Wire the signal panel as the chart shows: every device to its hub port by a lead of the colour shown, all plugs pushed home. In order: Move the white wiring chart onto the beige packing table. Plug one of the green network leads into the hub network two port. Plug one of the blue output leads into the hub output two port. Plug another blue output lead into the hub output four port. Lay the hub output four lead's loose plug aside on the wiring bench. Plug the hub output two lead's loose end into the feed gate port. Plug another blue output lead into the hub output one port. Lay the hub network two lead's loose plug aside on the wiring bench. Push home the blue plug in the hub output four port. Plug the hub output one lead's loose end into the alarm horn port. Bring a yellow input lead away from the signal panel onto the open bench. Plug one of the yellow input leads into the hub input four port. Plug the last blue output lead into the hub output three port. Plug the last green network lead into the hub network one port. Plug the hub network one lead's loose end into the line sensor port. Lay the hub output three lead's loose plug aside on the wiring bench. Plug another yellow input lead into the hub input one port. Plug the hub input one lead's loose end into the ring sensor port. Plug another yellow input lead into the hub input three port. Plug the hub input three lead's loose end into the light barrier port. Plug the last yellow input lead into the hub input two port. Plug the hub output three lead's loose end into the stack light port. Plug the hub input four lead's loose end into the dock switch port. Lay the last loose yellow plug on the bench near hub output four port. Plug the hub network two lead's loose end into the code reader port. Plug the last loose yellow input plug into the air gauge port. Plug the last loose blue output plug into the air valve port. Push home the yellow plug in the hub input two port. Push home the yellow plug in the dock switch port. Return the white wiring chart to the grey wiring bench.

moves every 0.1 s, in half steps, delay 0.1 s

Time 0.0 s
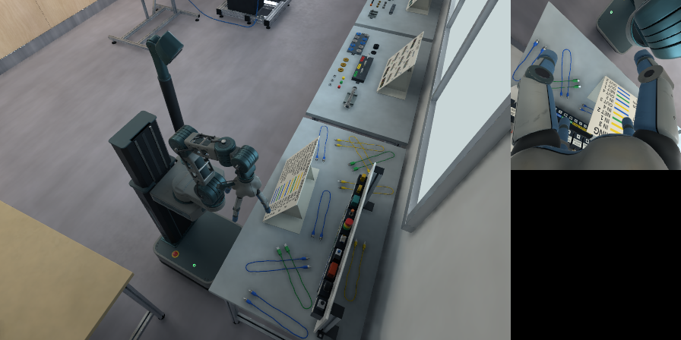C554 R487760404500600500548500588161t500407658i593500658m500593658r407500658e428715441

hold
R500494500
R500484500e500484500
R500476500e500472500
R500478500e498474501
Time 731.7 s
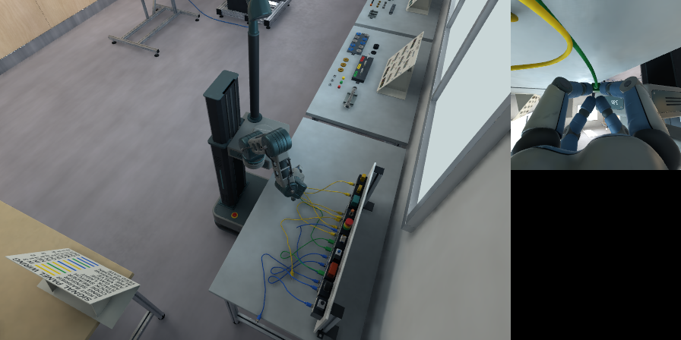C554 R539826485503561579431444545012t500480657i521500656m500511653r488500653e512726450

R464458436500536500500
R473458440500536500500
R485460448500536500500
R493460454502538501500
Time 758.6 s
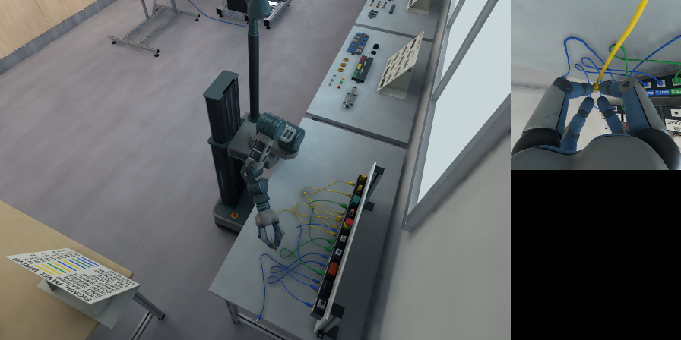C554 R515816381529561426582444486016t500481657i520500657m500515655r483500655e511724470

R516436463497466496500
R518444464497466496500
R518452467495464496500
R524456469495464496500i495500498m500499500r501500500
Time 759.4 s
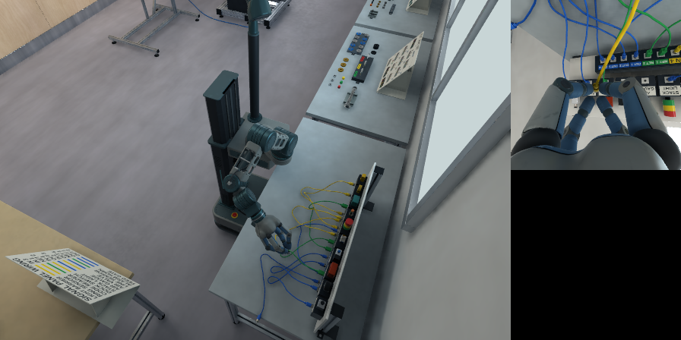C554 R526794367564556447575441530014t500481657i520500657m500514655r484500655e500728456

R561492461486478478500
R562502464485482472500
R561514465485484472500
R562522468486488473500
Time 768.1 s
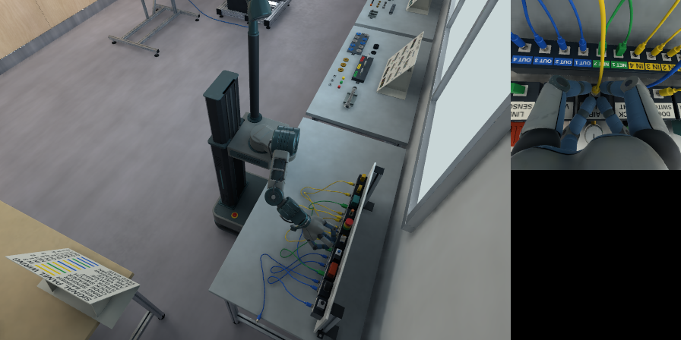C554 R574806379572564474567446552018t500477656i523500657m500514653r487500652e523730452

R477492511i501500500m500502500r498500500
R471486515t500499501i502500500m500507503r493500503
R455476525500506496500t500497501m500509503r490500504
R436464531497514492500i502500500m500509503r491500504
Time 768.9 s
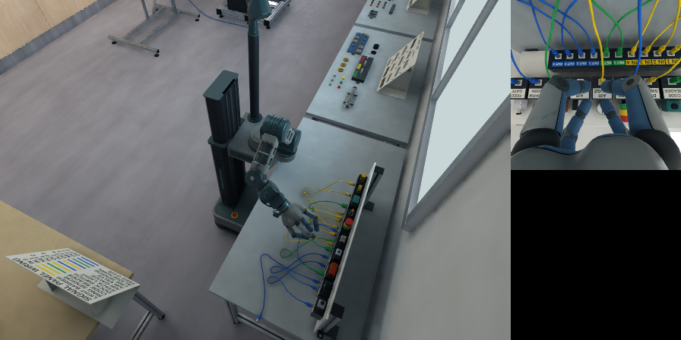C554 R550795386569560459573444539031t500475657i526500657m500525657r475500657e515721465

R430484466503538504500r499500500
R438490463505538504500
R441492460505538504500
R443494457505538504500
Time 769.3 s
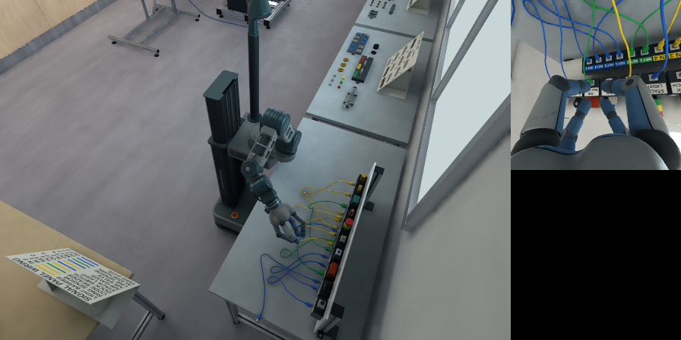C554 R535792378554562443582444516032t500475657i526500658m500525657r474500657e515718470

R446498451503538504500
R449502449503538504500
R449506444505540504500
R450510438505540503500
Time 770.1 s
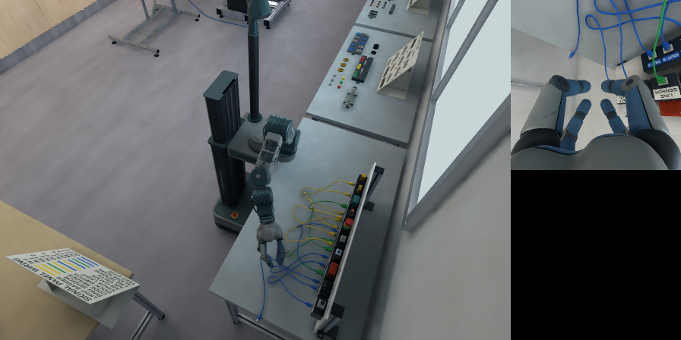C554 R512795353514569429578448466032t500475657i526500658m500525657r474500657e518721464

R471528437505540503500
R473532436506540501500
R478536436504538500500
R480542432504538500500
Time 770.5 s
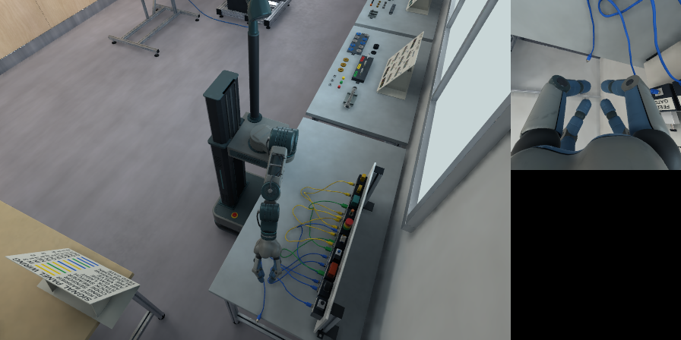C554 R505801340494573431565451442032t500475657i526500658m500525657r474500657e521728453

R481552429504538502500
R483564425502538501500
R487578427502534501500
R489582432499528502500
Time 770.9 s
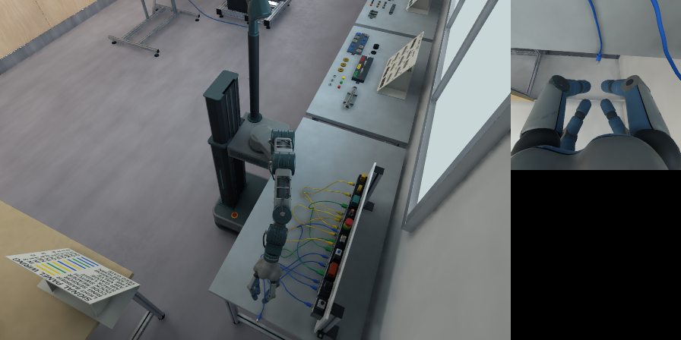C554 R500813324476575438546453425032t500475657i526500658m500525657r474500657e523743436

R494568453497518501500
R499550470497510501500
R502538479499506502500
R501530485500504500500
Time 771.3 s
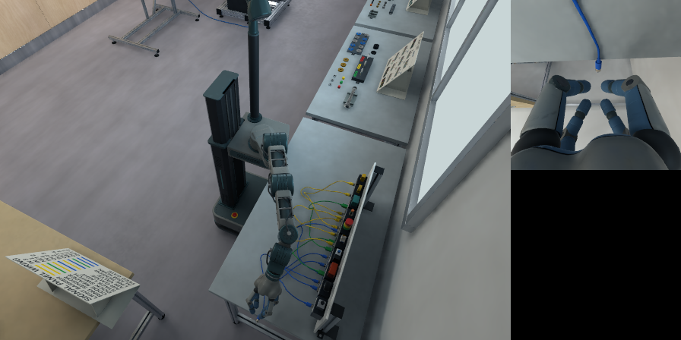C554 R499826315468574441537453420032t500475657i526500658m500525657r474500657e522765424

R499516493
R503502499
hold
R498502499
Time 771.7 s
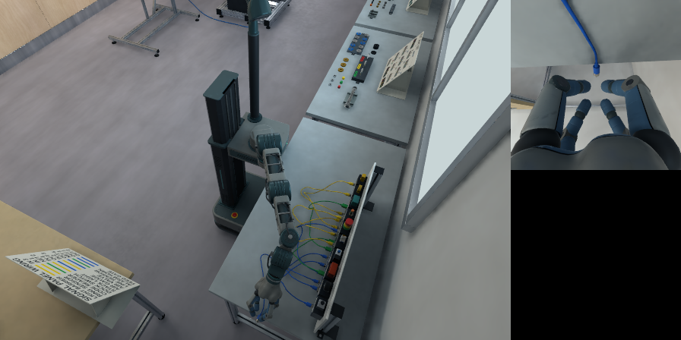C554 R499829314468574442536452420032t500475657i526500658m500525657r474500657e519775422

R497508496494500504500
R497522492484498510500e518470504
R500532491478498514500e520472505
R498534495476498513500t500499500
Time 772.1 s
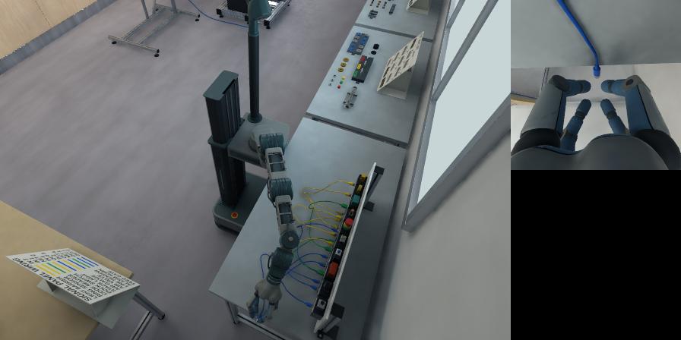C554 R498832313465569436539449423032t500475657i526500658m500525657r474500657e521772423

R500532496481498511500
R503530499
R501522498
R498512499
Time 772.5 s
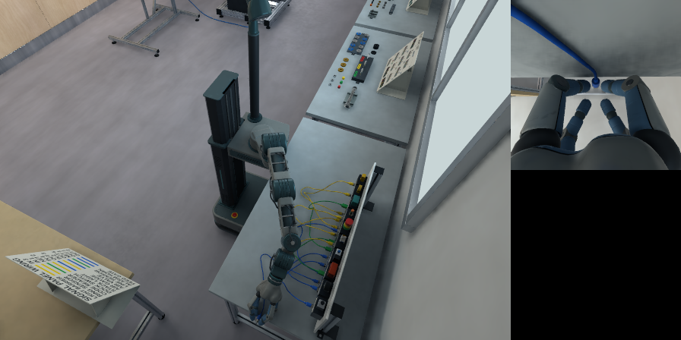C554 R498838312461559429543444429033t500474658i526500658m500525657r474500657e524773424

R500508500t500505500i494500500m500496500r504500500
R501506503
R503506504t500505500i494500500m500495500r504500500
R503506504t500505500i495500500m500495500r504500500
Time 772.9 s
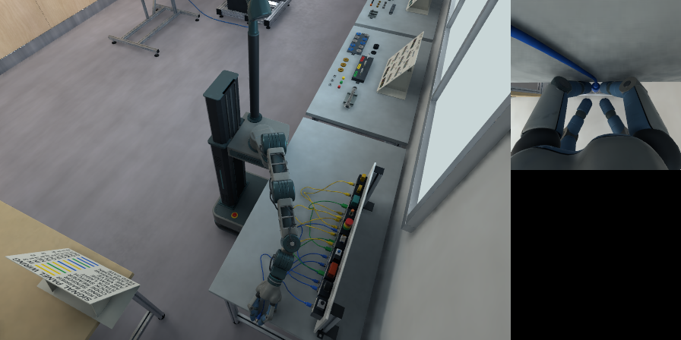C554 R498840312461559429543444429026t500478658i522500658m500522657r477500657e524775423

R501506503t500499500i499500499m500495500r504500500
Rt500501500i497500499m500499500r502500500
Rt500504498i493500497m500497498r503500498
Rt500506498i490500496m500495497r506500497
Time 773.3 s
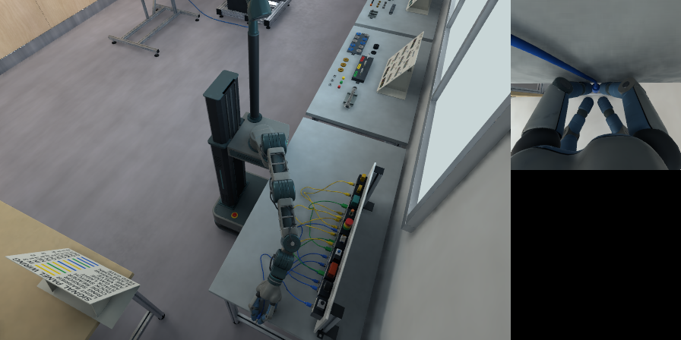C554 R498840312461559429543443430020t500479658i520500658m500518657r481500657e524775424

Rr505500497
R502504501
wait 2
R502500501
R500496500
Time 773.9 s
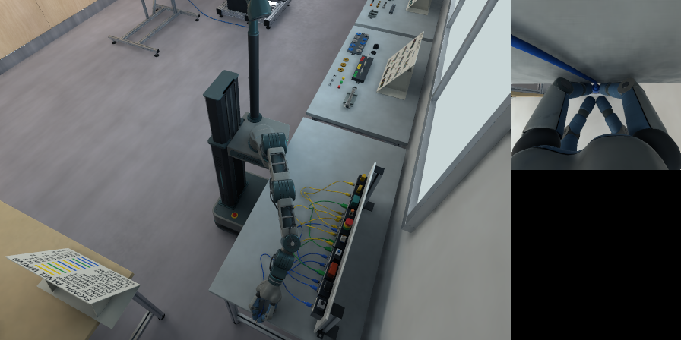C554 R498840312461559429543443429014t500480657i519500658m500513655r486500654e524775424

R500492500
R500488500t500503498i494500497m500502500r498500501
R501482503500498500500i494500498m500503501r497500502
R499472506503496499500
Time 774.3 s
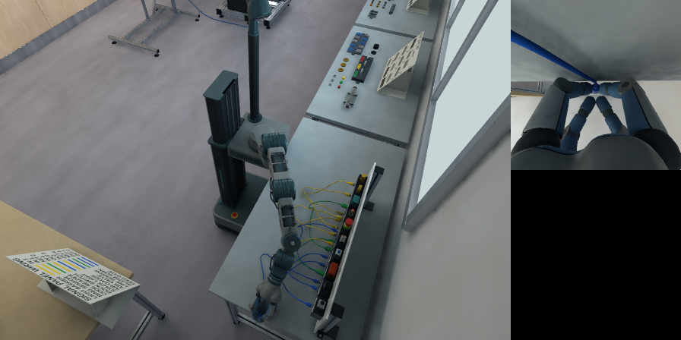C554 R498839312461559429543444429015t500480658i519500658m500514654r486500654e524774424

R498454513504490497500t500503499r498500501
R499440520506484496500
R501432530508476497500
R505428536508468497500
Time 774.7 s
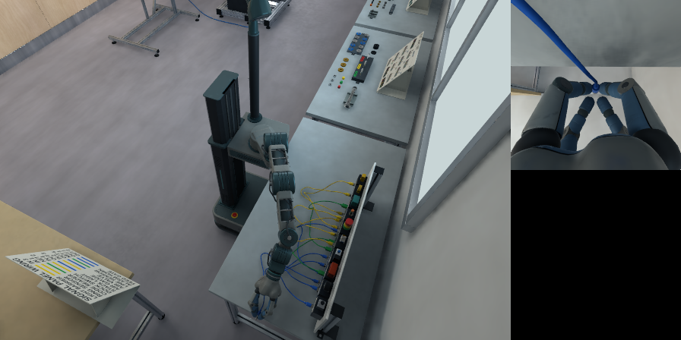C554 R498830315467561428547445431018t500479657i520500658m500516655r483500656e522760426

R507430541508464497500t500504498i494500497m500499500r501500499
R508434544508462497500t500505498i493500496r502500499
R510438547505462498500i492500496m500498499
R515440547504460497500t500505498i491500496m500497499r502500499
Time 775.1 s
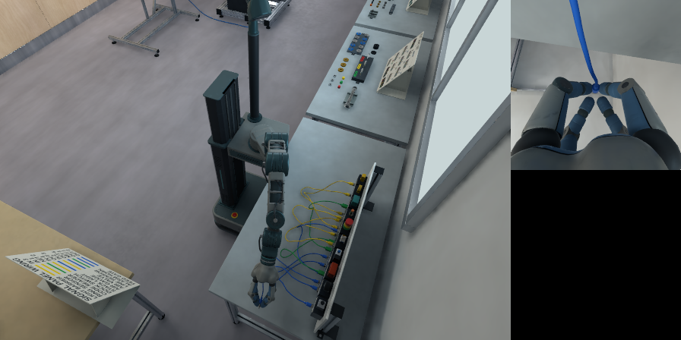C554 R500816323486565426562447442017t500480657i519500658m500516655r484500655e515739435

R519446547503460499500r502500499
R518452545503460499500
R522458542501460498500
R522462542500460500500
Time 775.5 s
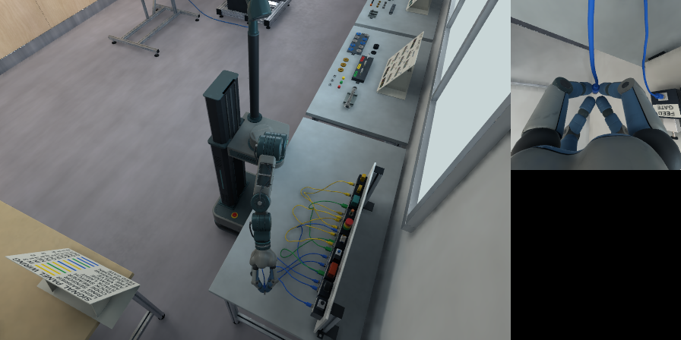C554 R505804333507566426576448461014t500480657i519500658m500513654r486500654e508727445

R523466540500460500500
R525468536499460497500
R527472536499460497500
R531474537498460499500
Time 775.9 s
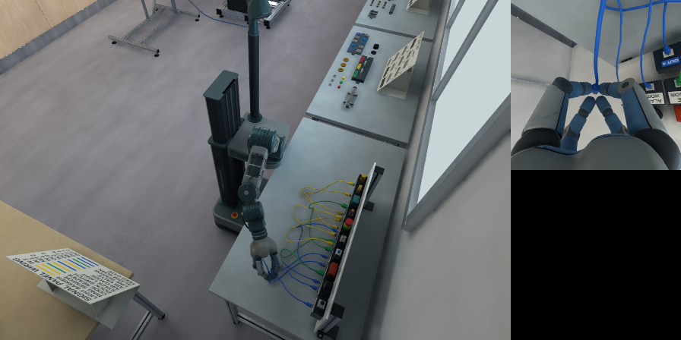C554 R510796342528566430584447484014t500480657i519500658m500513654r486500654e501722450

R536476535499460497500
R539478535499460497500
R542484532497460496500
R548488530495460496500
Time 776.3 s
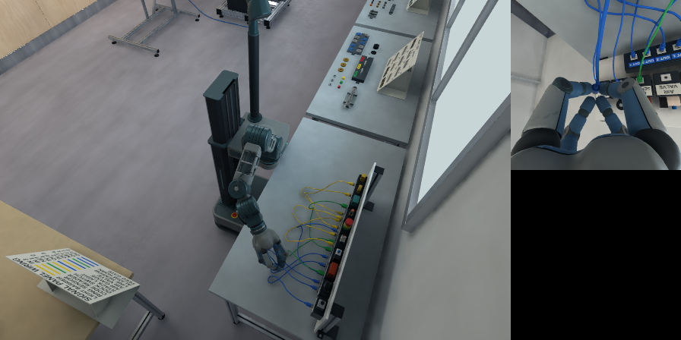C554 R518791350547565440584447508014t500480657i519500658m500513654r486500654e496721451

R551494523495462493500
R556500518495462491500
R562506510493466488500
R572512502490472484500
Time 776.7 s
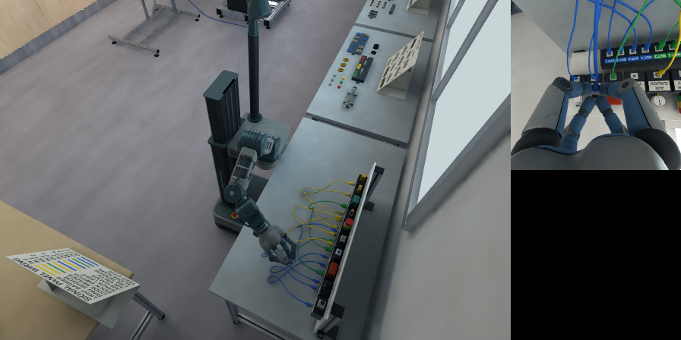C554 R530789356565560453576444533014t500480657i519500658m500513654r486500654e492725446

R578518491488480479500
R573524482488486474500i492499497
R562532477490492480500
R552536476495498488500i492499497
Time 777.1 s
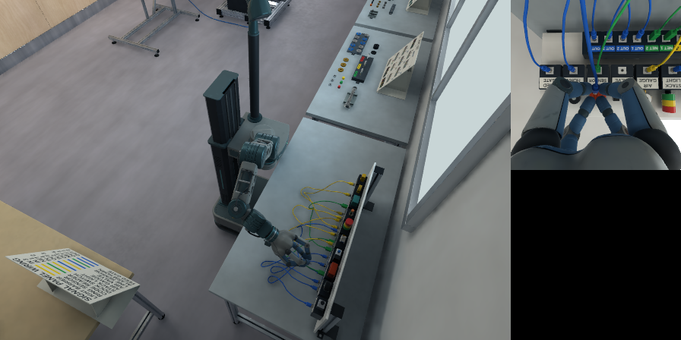C554 R546793354579547461561438549014t500480657i519500658m500513654r486500654e493734437

R540534482i492499496
R526528488i492499496
R512516493i493499496m500501500r499500500
R504504497t500503499i495499498m500503501r497500501
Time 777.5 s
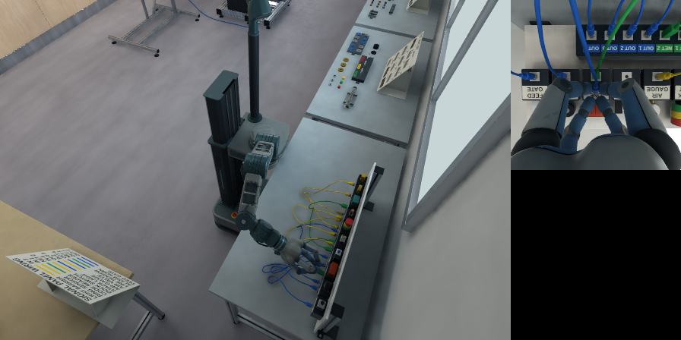C554 R555800351582542461557436551014t500480657i519500658m500513654r486500654e496741431

Ri495499498
Ri495499498
Rt500504499i495499498r499500501
Ri495499498
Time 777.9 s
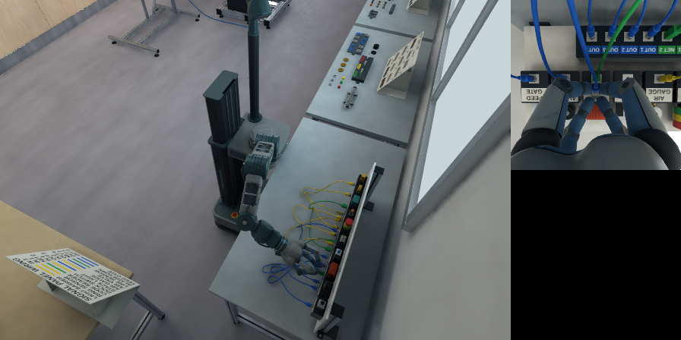C554 R555800350582542461557436551017t500479657i520500658m500515655r484500655e496742431

Rt500504498i495499498
Ri495499498
R494494513503498508500i495499498
R490490526506498514500i495499498
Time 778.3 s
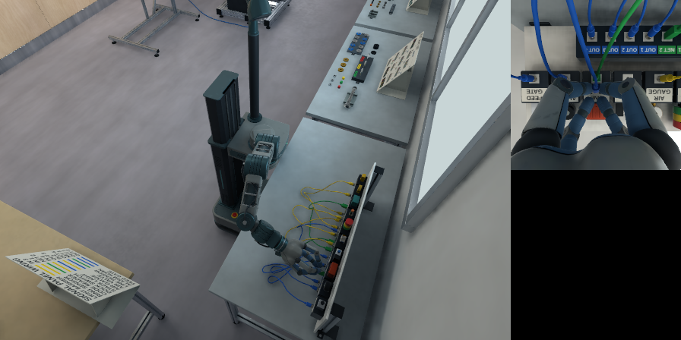C554 R555800350582542461557436551017t500480657i520500658m500515655r483500656e496742431

R495492547509496522500i495499498
R506504561512496526500i495499498
R523516558510496525500i495499498
R537524547510496520500i494499497r501500499
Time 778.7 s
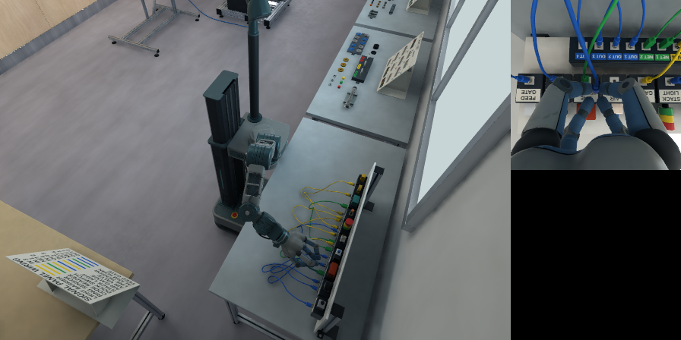C554 R554800359576555465565441549017t500480657i520500658m500515655r483500656e500732438

R540526528508496515500t500505498i493498497m500499500r502500499
R537520511505498509500i492498497m500498499
R523510502t500503499i495499498m500501500r499500500
Ri495499498
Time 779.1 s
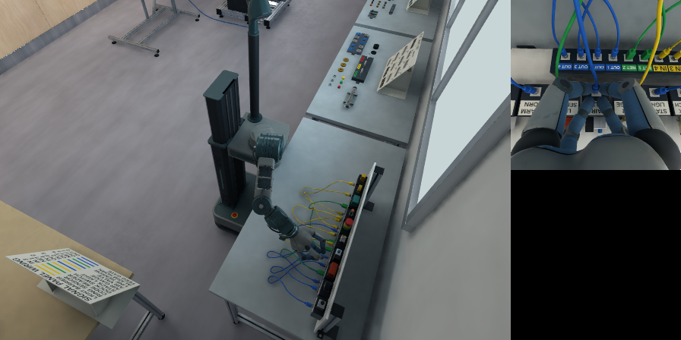C554 R561805366570565470570446547016t500480657i520500658m500515655r484500655e508728442

Ri495499498
Ri495498498
Rt500504498i495498498
Ri495498498
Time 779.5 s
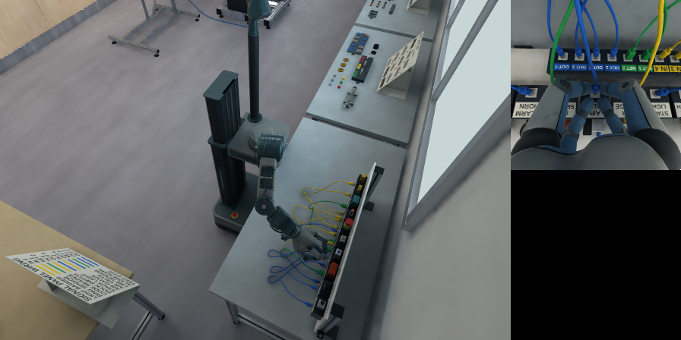C554 R563805366570565470570446547018t500479657i520500658m500516655r483500655e508728442

Ri495498498
Rt500503499i495498498
Ri495498498
Ri495498498
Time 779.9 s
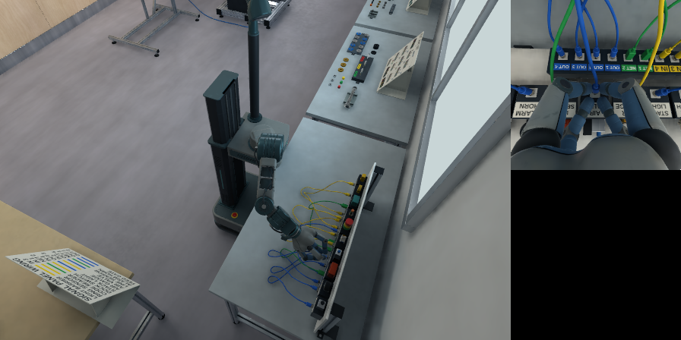C554 R563805366570565470570446547018t500480657i520500658m500516655r483500655e508728442

Rt500504499i495498498
Ri495498498
Ri495498498
Ri495498498
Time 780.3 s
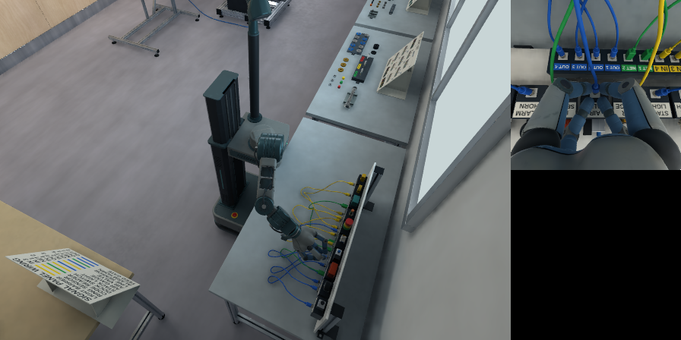C554 R563805366570565470570446547018t500480658i520500658m500516655r483500655e508728442

Rt500505498i494498497m500499500r501500500
R504500497t500508496i487498494m500493497r507500497
R509502495501500503500t500513493i479498489m500485493r515500493
R511502496t500515492i477498487m500484491r516500491
